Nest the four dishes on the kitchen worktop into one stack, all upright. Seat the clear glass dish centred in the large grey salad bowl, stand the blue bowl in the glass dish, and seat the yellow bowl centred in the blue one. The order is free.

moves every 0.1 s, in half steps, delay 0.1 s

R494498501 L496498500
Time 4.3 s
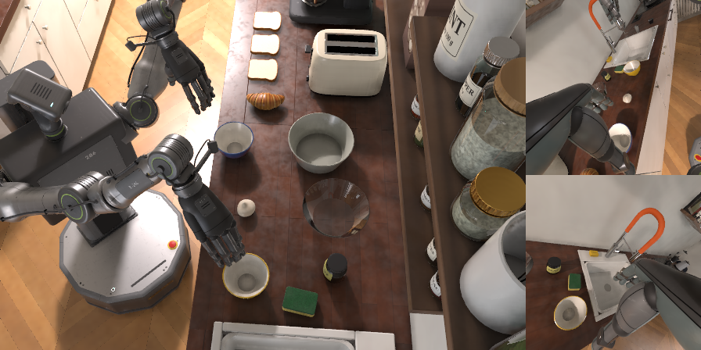C560 R481765367500600500566500425114t518487647i525624648m505625649r485625645l467623622e396765390 L447782485500600500433500575114t518513647i525376648m505376649r485375645l467377622e431761584

L496496500
R494492501e500490504 L496490500e509494499
R496484500e499484503 L497482499e509486499
R495472499e501472502 L497472499e511476498
R495464499e501464502 L495464499e511468498
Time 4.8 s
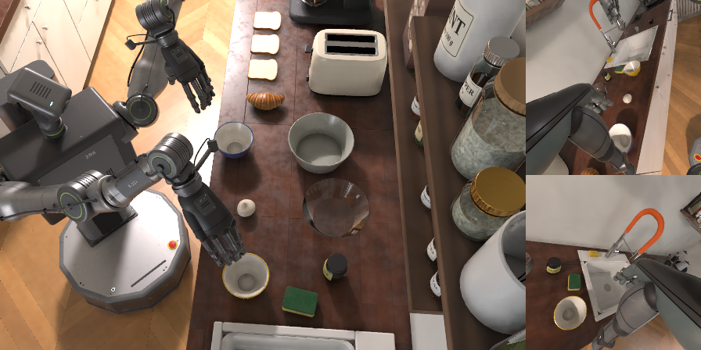C560 R481763367500600500566500425114t518487647i525624648m505625649r485625645l467623622e396763390 L447780485500600500433500575114t518513647i525376648m505376649r485375645l467377622e431759584

R496454500e499454503 L496454500e511458498
R494446501e499444505 L496446500e509450499
R494438501e494430513 L496436500e502444499
R494498501e513514483 L496498500e537498499
Re503522501 Le513522499
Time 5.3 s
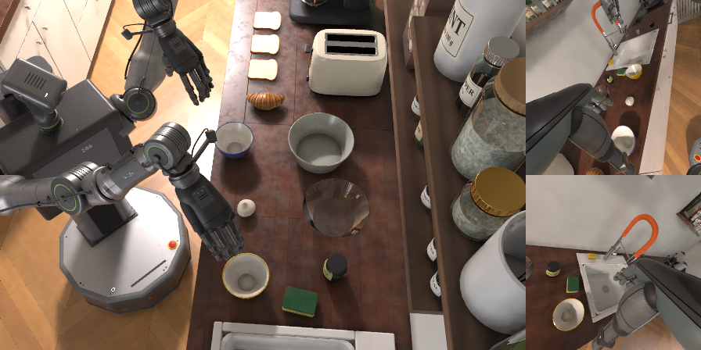C560 R480753367500600500566500425114t518487647i525624648m505625649r485625645l467623622e396753390 L447771485500600500433500574114t518513647i525376648m505375649r485375645l467377622e431750584

hold
R499510498
hold
R489496502
L501498497t500497501i500504501m500504500r500504500l500503501
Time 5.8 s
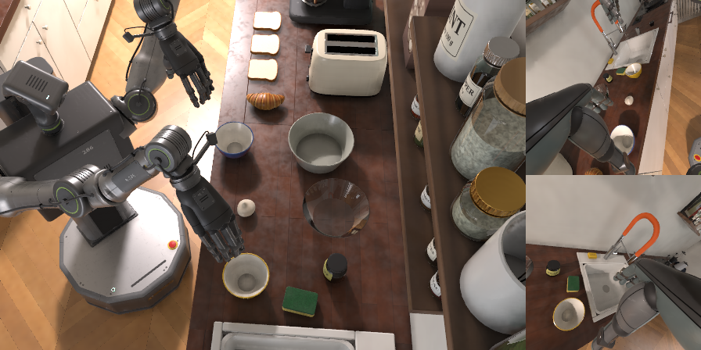C560 R480757367500600500566500425114t518487647i525624648m505625649r485625645l467623622e396757390 L447774485500600500433500575114t518513647i525376648m505375649r485375645l467377622e431753585

L514502492501500497500t500493501i500507501m500507500r500507500l500505503
L535506484499500494500t500490501i500510501m500510500r500510500l500507504
L557508475499498491500t500489500i500510500m500511500r500510500l500506503
L580514466497498488500t500490500i500510500m500511500r500511500l501506503
L601520458496498486500t500490500i500510500m500511500r500511500l500505502
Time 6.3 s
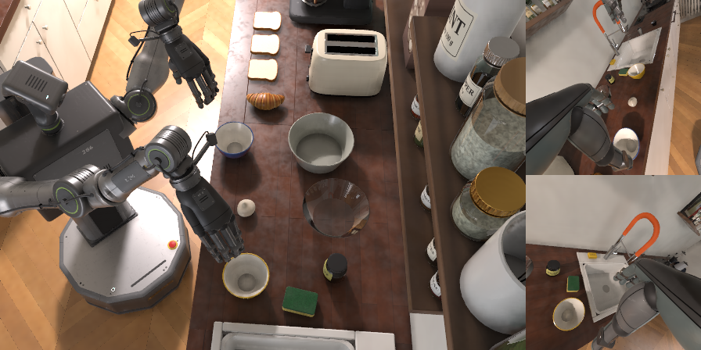C560 R481758367500600500566500425114t518487647i525624648m505625649r485625645l467623622e396757390 L456776482504600499433503574091t518499648i525390650m505390649r485389645l467388628e438754582

L613526451494498483500t500489500i500510500m500511500r500511500l500506502
L619530445493498481500t500489500i500510500m500511500r500511500l500509502
L618534443491498482500t500490500i500509500m500511500r500511500l500510501
L614538441489496481500t500490500i500510500m500511500r500511500l500510500
L611544440489496481500t500491500i500510500m500511500r500511500l500510500
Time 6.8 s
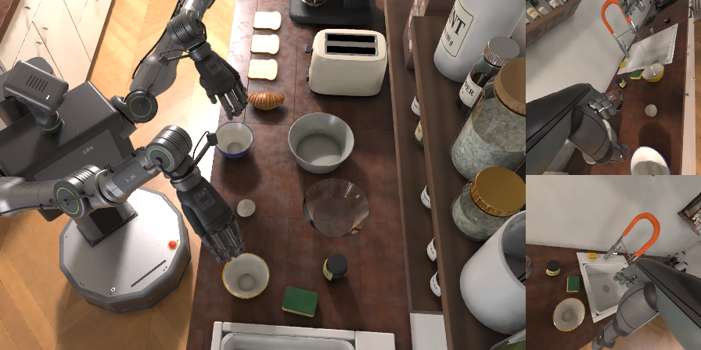C560 R481758367500600500566500425114t518487647i525624648m505625649r485625645l467623622e396757390 L480782471514599495433513573059t518483648i525406650m505407649r485406645l467401630e460761574

L610550439487496482500t500491500i500511500m500511500r500511500l500510500
L609554437487498482500t500491500i500507500m500505500r500505500l500510500
L607558438484498481500t500491500i500507500m500505500r500505500l500505500e598592457
L604564440483496480500t500497499i500505499m500502500r500503500l500505500e577584465
L599570440481496481500t501487497i500511498m500507499r500503500l500504500e579602464
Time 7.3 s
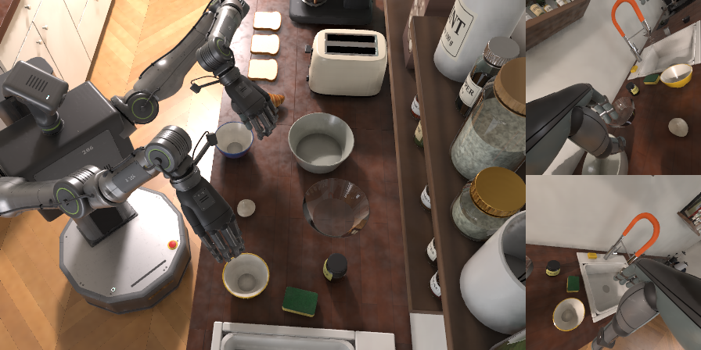C560 R481758367500600500566500425114t518487647i525624648m505625649r485625645l467623622e396757391 L504794458525596486434527570034t518471648i525419650m505418649r485418645l467413630e479775566

L594576443480494482500t500499500i500501500m500502500
L590582444478494483500t500494499i500503499m500501499
L587590450475492482500t499504501i500496500m500498500
L582596453475490482500i500497500
L571594462476490484500i500497501
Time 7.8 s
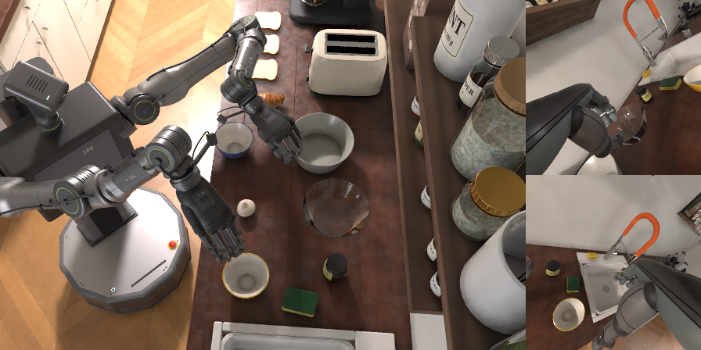C560 R481758367500600500566500425114t518487647i525624648m505625649r485625645l467623622e396757390 L524811446536589473435544562029t518467647i525421648m505420648r485419645l467417630e492799559

L557586470477490486500
L544568480483490487500
L528548488488492491500
L515528493
L503514498495498496500
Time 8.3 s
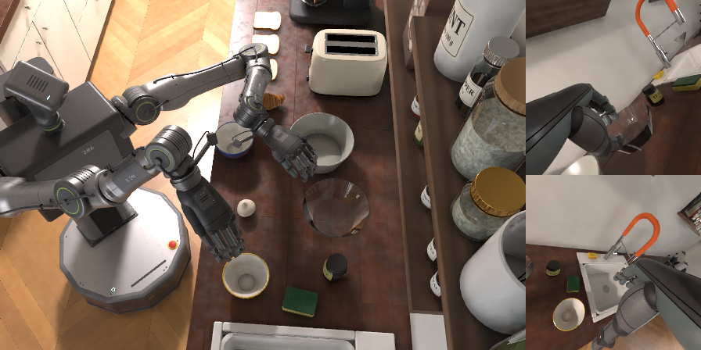C560 R481758367500600500566500425114t518487647i525624648m505625649r485625645l467623622e396757390 L533825441543583465435556552031t518468648i525420649m505419649r485419645l467417630e495822555

L500504500
hold
hold
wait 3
L494496501
L494494501
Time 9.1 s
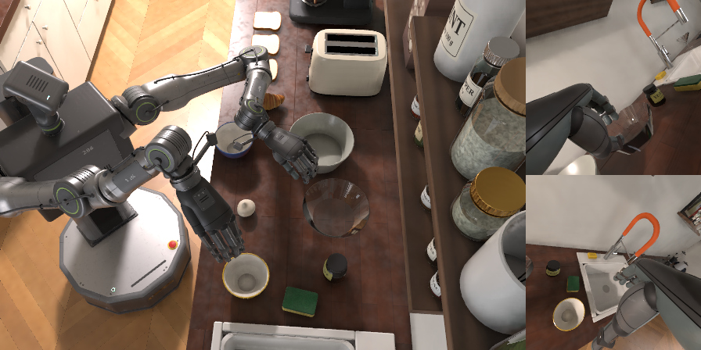C560 R481758367500600500566500425114t518487647i525624648m505625649r485625645l467623622e396757390 L534825441544582464436557551031t518468648i525420649m505419649r485419645l467417630e495823556

hold
hold
hold
R488492484501502497500
R482484462500504493500
R472472430502506487500
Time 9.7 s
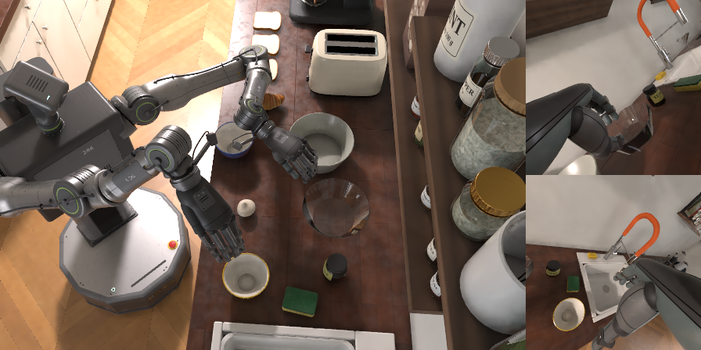C560 R481757366500600500566500425114t518487647i525624648m505625649r485625645l467623622e396757389 L533825441544582464436557551031t518468648i525420649m505419649r485419645l467417630e495823556

R464466405502510485500
R459462389504510484500
R456460389501512483500
R461466407501510486500
R468474431500508488500
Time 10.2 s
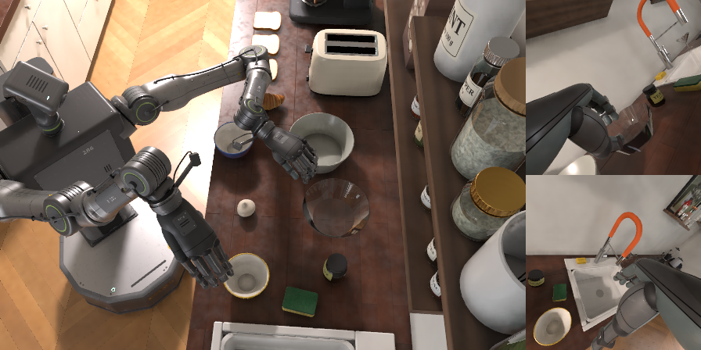C560 R475750346511599501561494421114t518487647i525624648m505625649r485625645l467623622e391757376 L533825441544582465436557551031t518468648i525420649m505419649r485419645l467417630e495822556

R478486460
hold
hold
hold
hold
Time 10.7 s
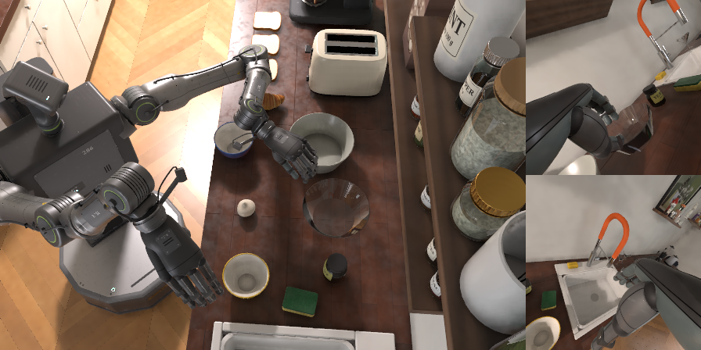C560 R472748339515599501558492419114t518487647i525624648m505625649r485625645l467623622e389757372 L533825441544582465436557551031t518468648i525420649m505419649r485419645l467417630e495822556

hold
hold
R490498499
R488498500
hold
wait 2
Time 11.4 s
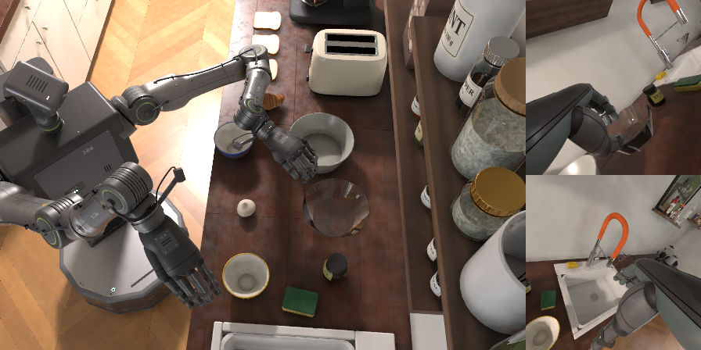C560 R471748339515599501558492419114t518487647i525624648m505625649r485625645l467623622e389758371 L533825441544582465436557551031t518468648i525420649m505419649r485419645l467417630e495822556

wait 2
R494496501
R494494501
R494488501e502488503 L496498500e503512493
R494484501e501486502
R494480501e503482501 Le500510496
R496480500e502478503 Le500508496
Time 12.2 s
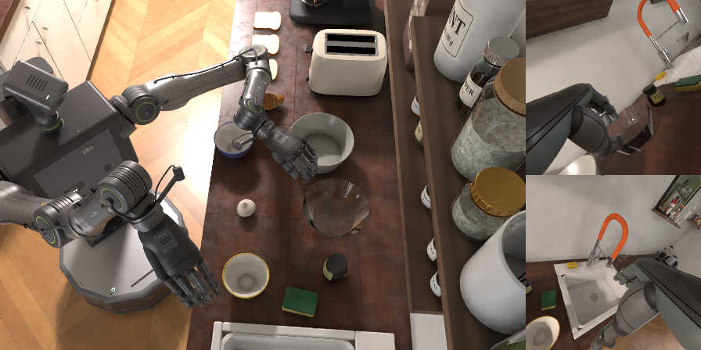C560 R471746339515599501558492419114t518487647i525624648m505625649r485625645l467623622e389756371 L533825441545582465436557551031t518468648i525420649m505419649r485419645l467417630e495822556

R496476500e500474504 Le500508496
R496472500e500468504 Le500508496
R494468501e500466504 Le497508495
R494464501e500462504 Le497508495
R494460501e500458504 Le495510496
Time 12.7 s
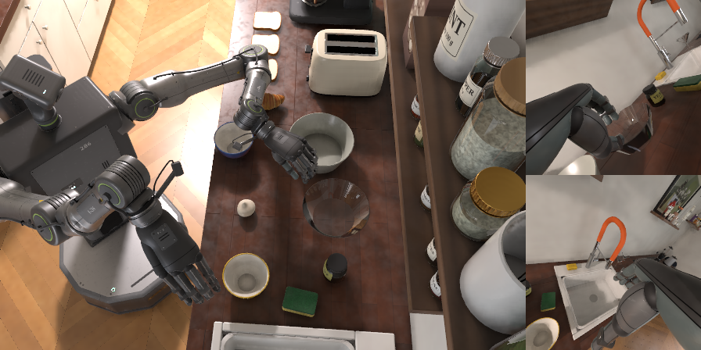C560 R471740339515599501558492419114t518487647i525624648m505625649r485625645l467623622e389750371 L533825441545582465436557551031t518468648i525420649m505419649r485419645l467417630e494822556

R496456500e500454504 Le495510496
R496454500e500452504 Le492512495
R494452501e500450504 Le489512493
R494450501e500448504 Le488514496
R494448501e500446504 Le484514493
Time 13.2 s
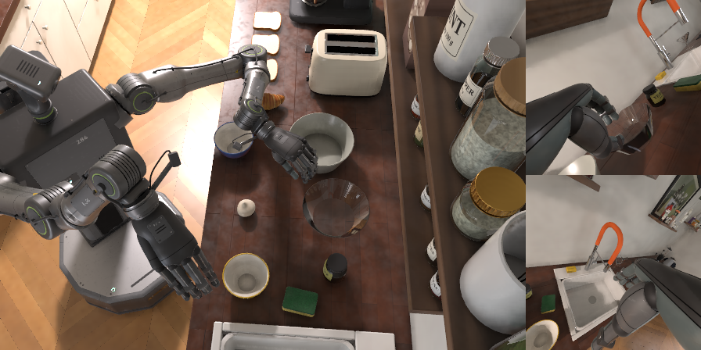C560 R471731339515599501558492419114t518487647i525624648m505625649r485625645l467623622e389741371 L533825441544582464436557551031t518468648i525420649m505419649r485419645l467417630e492822556

R496444500e500442504 Le484514493
R496442500e500440504 Le481514492
R494440501e500440504 Le479514492
R494440501e500438507 Le476514491
R494440501e498436508 Le474514492
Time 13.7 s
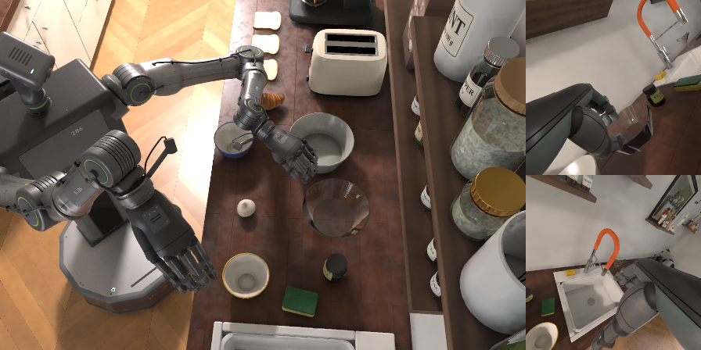C560 R471720339515599501558492419114t518487647i525624648m505625649r485625645l467623622e389729371 L533825441545582465436557551031t518468648i525420649m505419649r485419645l467417630e488824556

R494438501e497432511 Le473512490
R494436501e497430511 Le472512491
R494436501e497430511 L498498501e470510490
R493436500e497430511 Le469508491
R493438500e497430511 Le468506489
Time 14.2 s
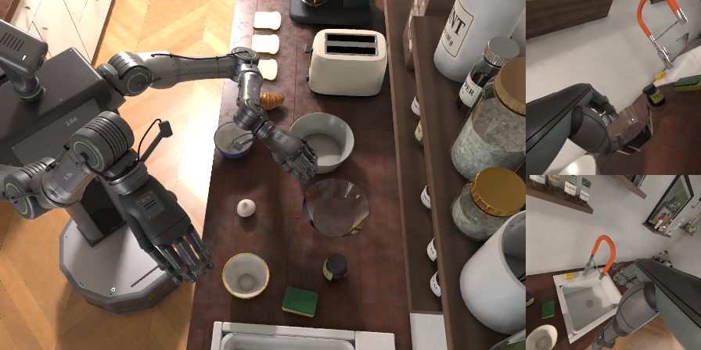C560 R471707339515599501558492419114t518487647i525624648m505625649r485625645l467623622e388715373 L533825441545582465436557551031t518468648i525420649m505419649r485419645l467417630e483825555

R493440500e499434510 Le468506489
R494444501e501442506 Le468504489
R494446501e502444503 Le466502490
R496446500e500444504 Le465500488
R496444500e501440506 Le465498488
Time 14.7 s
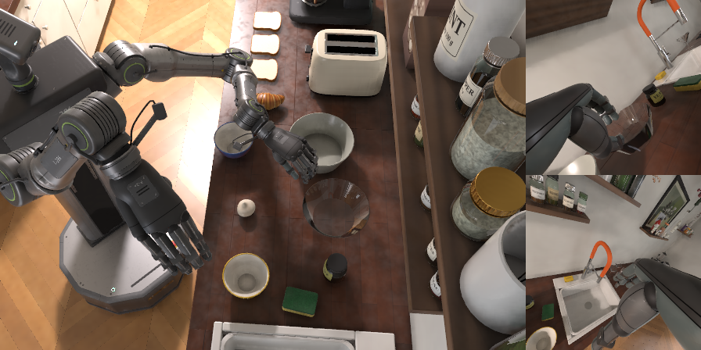C560 R471695339515599501558492419114t518487647i525624648m505625649r485625645l467623622e388703373 L533825441545582465436557551031t518468648i525420649m505419649r485419645l467417630e476824554

R494444501e501440506 Le462496488
R492444502e502444503 Le464494487
R492446502e503448501 Le464492487
R494450501e504450500 L496496500e464490487
R496452500e505454497 Le464488487
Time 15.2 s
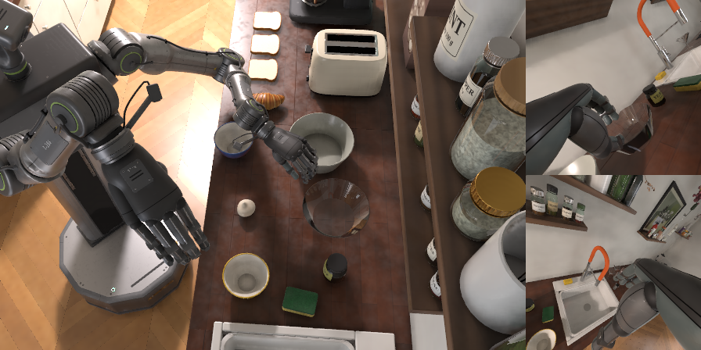C560 R471684339515599501558492419114t518487647i525624648m505625649r485625645l467623622e388693372 L533825441544582465436557551031t518468648i525420649m505419649r485419645l467417630e468822552

R496456500e505458497 Le464486487
R493458500e503458498 Le468488486
R494460501e501460502 Le474488488
R494462501e500460504 Le477488488
R494466501e499462505 Le482488490
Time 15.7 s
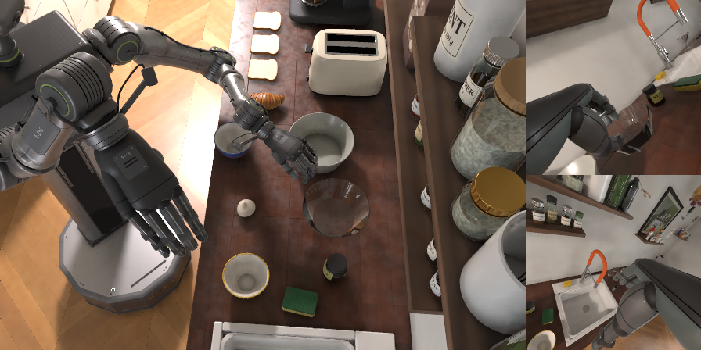C560 R471675339515599501558492419114t518487647i525624648m505625649r485625645l467623622e389685371 L533825441545582465436557551031t518468648i525420649m505419649r485419645l467417630e462820551

R494470501e499466505 Le485490490
R494474501e499470505 Le488492491
R493476500e499474505
R493480500e500478504
R493484500
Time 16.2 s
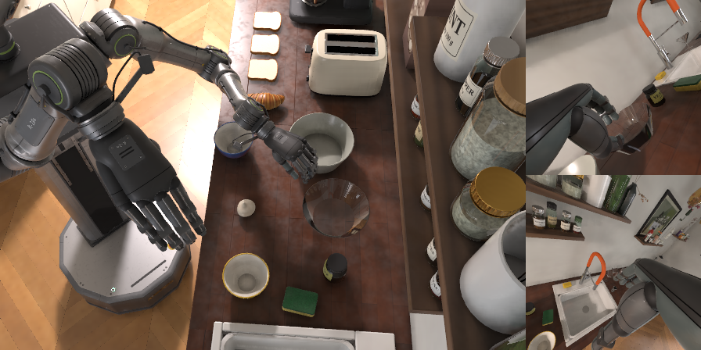C560 R471670339515599501558492419114t518487647i525624648m505625649r485625645l467623622e389680371 L533825441544582465436557551031t518468648i525420649m505419649r485419645l467417630e458818550

R494490501
hold
hold
hold
hold
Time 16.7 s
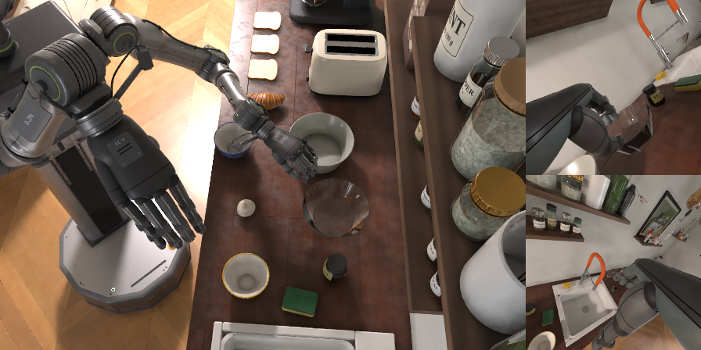C560 R471669339514599501558492419114t518487647i525624648m505625649r485625645l467623622e389678372 L533825441544582465436557551031t518468648i525420649m505419649r485419645l467417630e458817550

L501504497
L506516494
L514536489
L521554485
L525564483
L525564483
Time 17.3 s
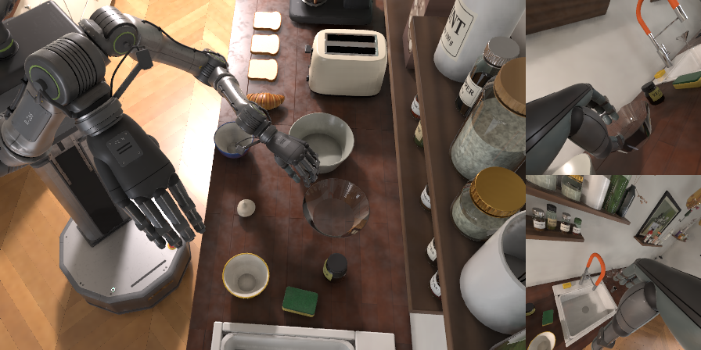C560 R471668339515599501558492419114t518487647i525624648m505625649r485625645l467623622e389678372 L536832439544582465436557551031t518468648i525420649m505419649r485419645l467417630e455821545

L520556483500500500500
L515546486
L510532489
L506522494
L501510497
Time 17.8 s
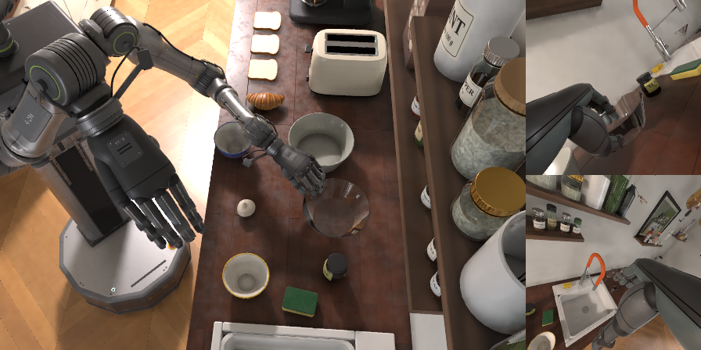C560 R471668339515599501558492419114t518487647i525624648m505625649r485625645l467623622e389678372 L540843436544582465436557551031t518468648i525420649m505419649r485419645l467417630e453825539

hold
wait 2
Lt500498500i500504500m500502500r500504500l500504500
Lt500496500i500505500m500504500r500505500l500505500
Li500505500r500505500l500505500
Lt500497501i500505500m500504501r500505500l500505500
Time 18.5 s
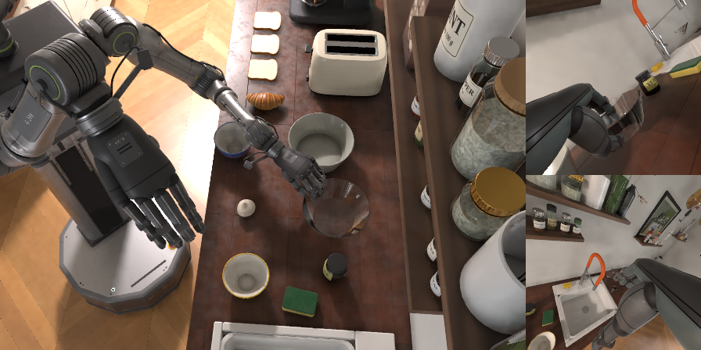C560 R471668339515599501558492419114t518487647i525624648m505625649r485625645l467623622e389678372 L541844436544582465436557551025t518466648i525424649m505422649r485423645l467420630e452826539

Lt500497501i500505500m500504501r500505500l500505500
Lt500496500i500506500m500505500r500505500l500505500
Lt500494500i500506500m500506500r500505500l500505500
Lt500494500i500506500m500506500r500505500l501505500
Lt500495500i500506500m500505500r500505500l501505500
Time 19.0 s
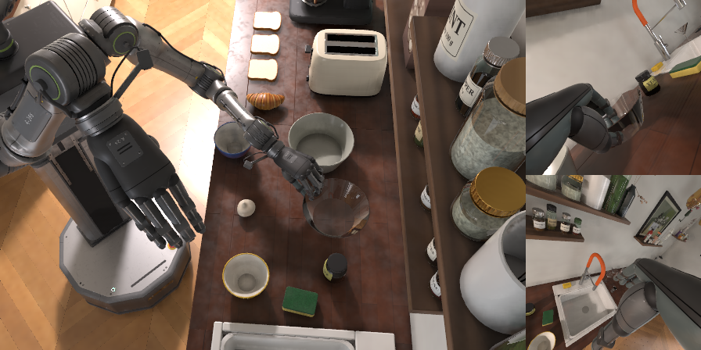C560 R471668339515599501558492419114t518487647i525624648m505625649r485625645l467623622e389678372 L541844436544582465435557551012t518460648i525432650m505429649r485430645l467428630e452826539

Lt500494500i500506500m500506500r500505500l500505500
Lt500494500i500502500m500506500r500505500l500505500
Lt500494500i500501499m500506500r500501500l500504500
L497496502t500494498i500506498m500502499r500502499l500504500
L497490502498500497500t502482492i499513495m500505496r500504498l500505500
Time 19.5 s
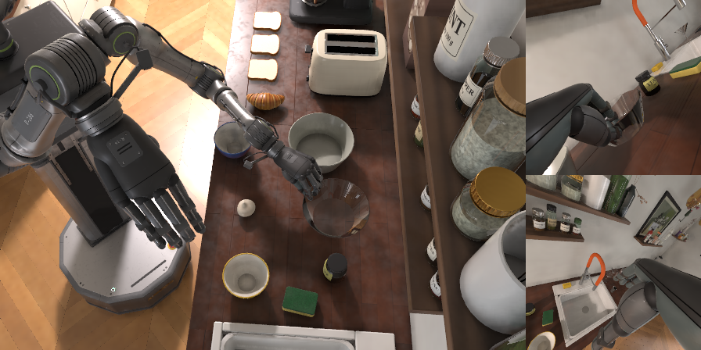C560 R471668339515599501558492419114t518487647i525624648m505625649r485625645l467623622e389678372 L541844436544582465436557551000t518454649i525436650m505436650r485435645l467435630e452826539

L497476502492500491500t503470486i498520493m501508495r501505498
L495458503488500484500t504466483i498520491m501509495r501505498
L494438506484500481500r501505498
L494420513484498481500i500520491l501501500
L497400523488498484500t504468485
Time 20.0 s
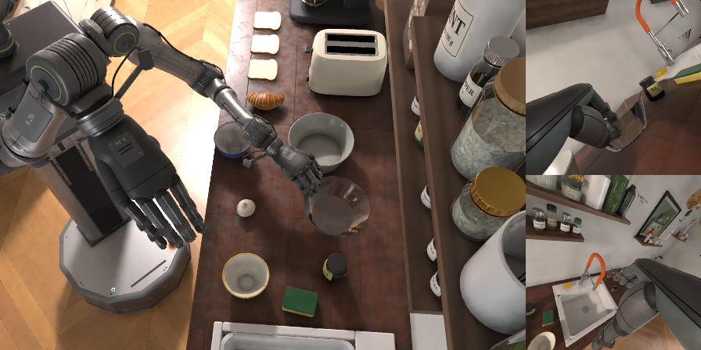C560 R472668339514599501558492419114t518487647i525624648m505625649r485625645l467623622e389678372 L541837436550576460440564548000t518451647i522437650m505437649r485436645l467440630e452825543

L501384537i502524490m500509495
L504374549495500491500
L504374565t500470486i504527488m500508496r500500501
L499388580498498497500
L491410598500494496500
